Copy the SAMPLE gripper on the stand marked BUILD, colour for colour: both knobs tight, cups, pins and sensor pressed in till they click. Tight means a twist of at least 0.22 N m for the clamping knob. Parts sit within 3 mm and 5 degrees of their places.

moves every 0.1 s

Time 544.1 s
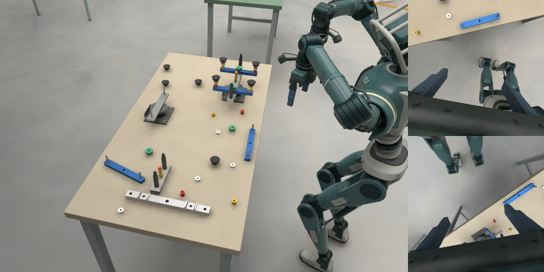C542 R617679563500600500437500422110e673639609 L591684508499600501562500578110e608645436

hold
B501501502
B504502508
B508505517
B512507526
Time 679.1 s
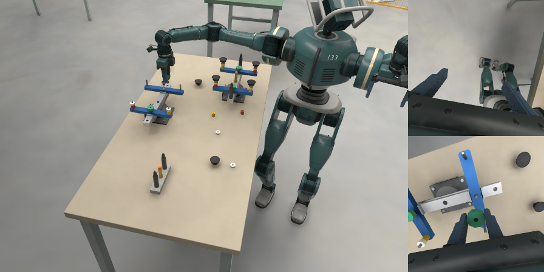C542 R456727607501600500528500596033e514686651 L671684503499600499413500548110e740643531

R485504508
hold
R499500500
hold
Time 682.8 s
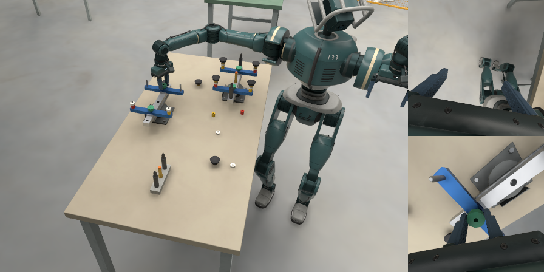C542 R452741609500600501429500430033e514688651 L671684503499600499413500548110e740643531

R499502500499555501500
R499502500499555501500
R499502500499554501500
R499502500499554501500
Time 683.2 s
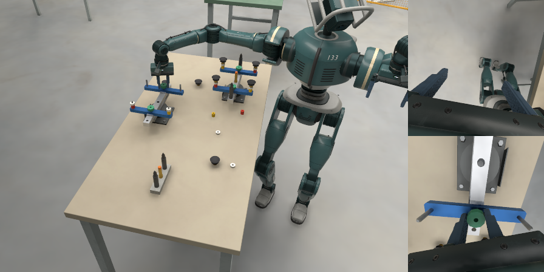C542 R452741609500600501400500492033e514688650 L671684503499600499413500548110e740643531

R499502500499555501500
R499501500500551501500
R499501500500533501500
R499501500500513501500
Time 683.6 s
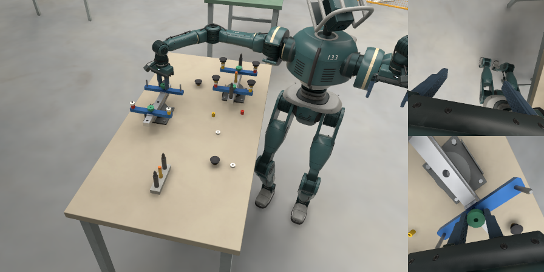C542 R452741609500600500422500563033e514688650 L671684503499600499413500548110e740643531

hold
hold
R499501500500500501513
hold
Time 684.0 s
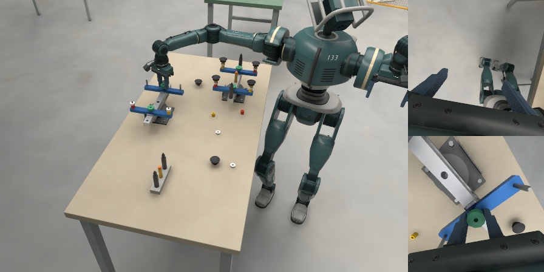C542 R452741609500600500423500564037e514688651 L671684503499600499413500548110e740643531

R499501500
hold
R500500500500497500500
R500500500501479500500
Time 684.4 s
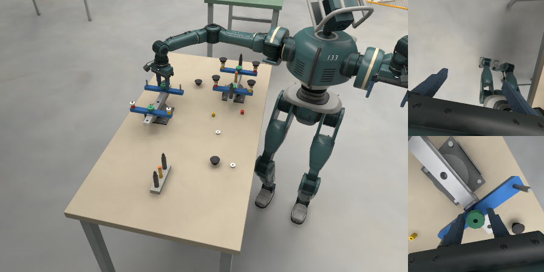C542 R452741609499600500422500563046e514688651 L671684503499600499413500548110e740643531

R500500500501459500500
R500500500500448500500
R500500500500447499500
R500500500501447499500
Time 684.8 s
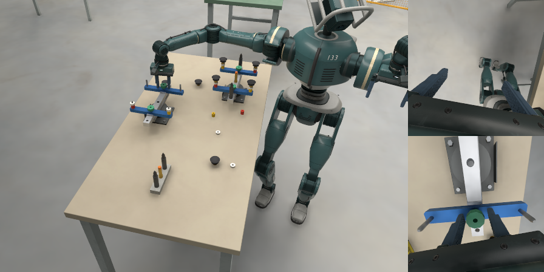C542 R452741609499600500400499501046e514688651 L671684503499600499413500548110e740643531

R500500500501446500500
R500500500501446500500
R500500500500447500500
R500500500500447499500
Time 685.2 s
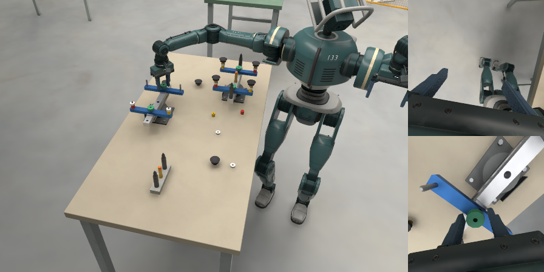C542 R452741609499600500428499430046e514688651 L671684503499600499413500548110e740643531

R500500500501446499500
R500500500501446500500
R500500500501446500500
R500500500501447500500
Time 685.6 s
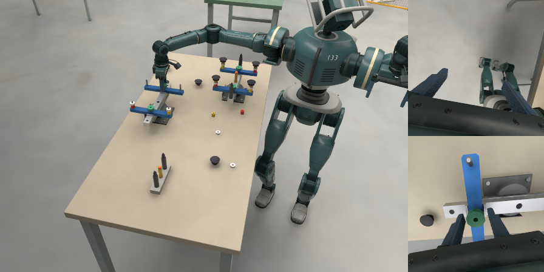C542 R452741609499600500489500401046e514688651 L671684503499600499413500548110e740643531

R500500500501447499500
R500500500500447499500
R500500500500446499500
R500500500501446500500
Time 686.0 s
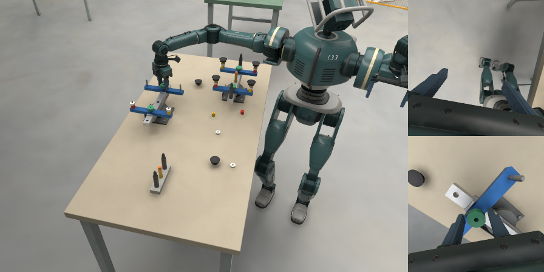C542 R452741609500600500570500428046e514688651 L671684503499600499413500548110e740643531

R500500500501446500500
R500500500501447500500
R500500500501447500500
R500500500500447500500
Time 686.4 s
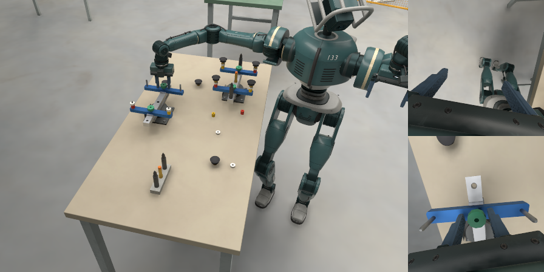C542 R452741609499600501600501498046e514688651 L671684503499600499413500548110e740643531

R500500500500446499500
R500500500501447499500
R500500500501447500500
R500500500500447500500
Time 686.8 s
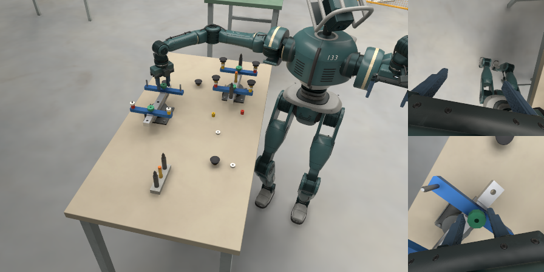C542 R452741609499600501572500569046e514688650 L671684503499600499413500548110e740643531

R500500500500446500500
R500500500501446500500
R500500500501446500500
R500500500501447500500
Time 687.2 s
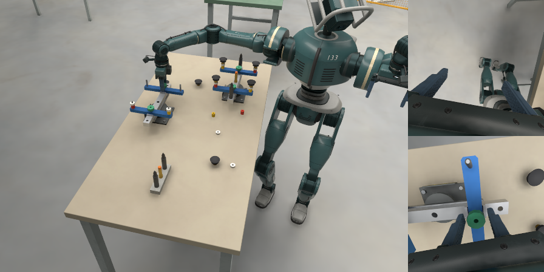C542 R452741609499600500502500600046e514688651 L671684503499600499413500548110e740643531

R500500500500450500500
R500500500500468500500
hold
hold
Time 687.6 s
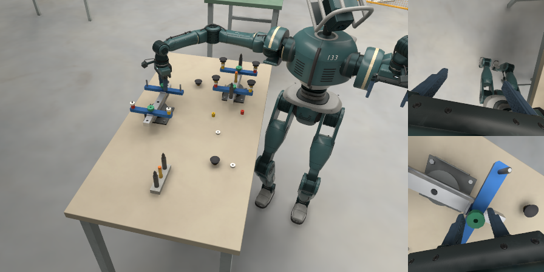C542 R452741609499600500456499590046e514688651 L671684503499600499413500548110e740643531

hold
hold
hold
R500501500
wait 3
